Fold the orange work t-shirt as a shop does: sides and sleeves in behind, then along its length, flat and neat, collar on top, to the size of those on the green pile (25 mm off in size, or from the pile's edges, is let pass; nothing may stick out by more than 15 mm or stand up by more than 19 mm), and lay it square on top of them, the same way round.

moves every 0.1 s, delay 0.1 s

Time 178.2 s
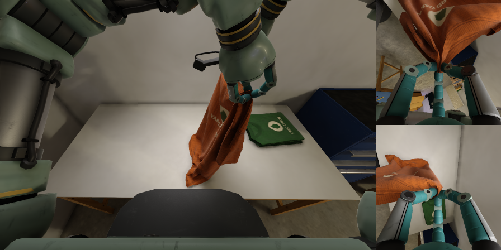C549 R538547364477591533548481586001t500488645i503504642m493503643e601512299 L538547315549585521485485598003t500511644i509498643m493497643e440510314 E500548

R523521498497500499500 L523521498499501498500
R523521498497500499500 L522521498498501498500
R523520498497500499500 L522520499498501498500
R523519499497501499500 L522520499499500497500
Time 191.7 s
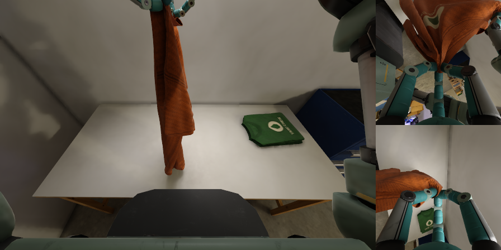C549 R488515368473588538548478585001t500488645i503504642m493503643e552493303 L488505321542588523484482597003t500511644i509498643m493497643e408492292 E500548

R510512496499500500500 L510512496499500499500
R511512496 L511512495
R512512495499500499500 L512512495499500499500
R513511494498501499500 L513511495
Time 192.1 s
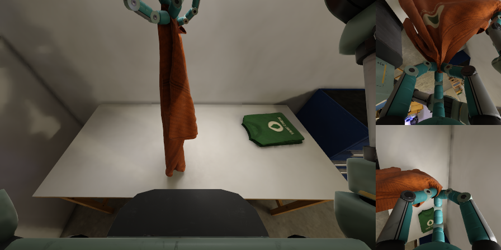C549 R491519367473589537548479585001t500488645i503504642m493503643e557495304 L491509320543587522484483597003t500511644i509498643m493497643e408495294 E500548

R514511494 L514511495499501499500
R516511494498501500500 L515511494499501499500
R517511494498500500500 L516511494
R518510493 L518510493499500498500
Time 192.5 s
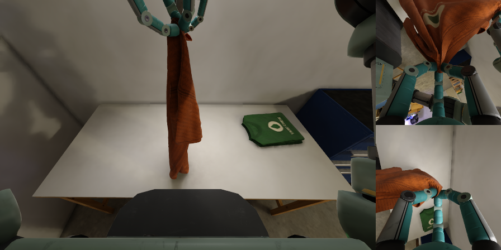C549 R495523366474590536548480585001t500488645i503504642m493503643e562496304 L495513319545587521485484598003t500511644i509498643m493497643e409496296 E500548

R519510493498500499500 L520509493
R520508492498500499500 L520508492499500498500
R521507492498500499500e517508502 L521507492
R522505492498500499500 L521505492499501499500
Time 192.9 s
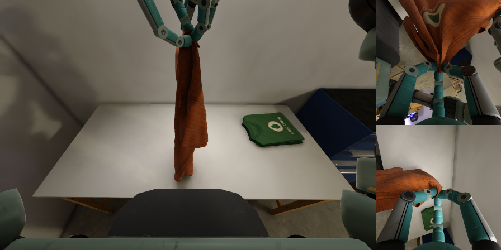C549 R501527364475591534548481586001t500488645i503504642m493503643e569498304 L501517317546586520484486598003t500511644i509498643m493497643e412498299 E500548

R522503492498500499500 L522503493499501498500
R522502493498500499500 L522502493
R522501493498501499500 L522502493499500498500
R523501493498501499500 L522501492
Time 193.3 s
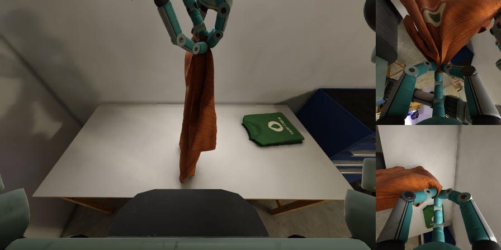C549 R508529362476592532548483586001t500488645i503504642m493503643e575499304 L508518315548586519485487598003t500511644i509498643m493497643e417498302 E500548

R523501493 L522501492499500498500
R522501493498500499500 L522501493
R521501493 L522501493499500498500
R521501493498500499500 L521501493
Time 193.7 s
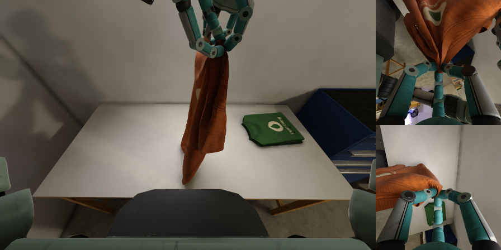C549 R515529361477592530549484586001t500488645i503504642m493503643e581500302 L515519313549585518485488598003t500511644i509498643m493497643e423498303 E500548

R520501493498500499500 L520501493499500499500
R520501493 L519501494499500499500
R519501493498500499500 L519501494499501498500
R518501494 L518501494
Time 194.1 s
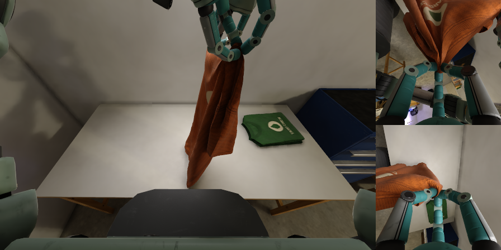C549 R522530359477593528548485586001t500488645i503504642m493503643e586500300 L522520311550585517485490598003t500511644i509498643m493497643e429497304 E500548

R517501494498500499500 L517501494
R516501494 L516501494499500499500
R515500494 L515501494
R513500495499500499500 L513501494499500499500
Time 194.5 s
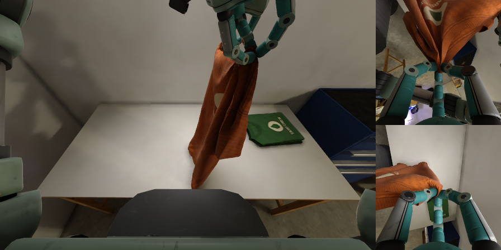C549 R528531357478594526548487587001t500488645i503504642m493503643e590501298 L528521310551584515485491599003t500511644i509498643m493497643e434497305 E500548

R512500495 L512501495
R511500495499501499500 L511500495500500498500
R509500495499501500500 L509500496
R506500497 L506499497500500499500
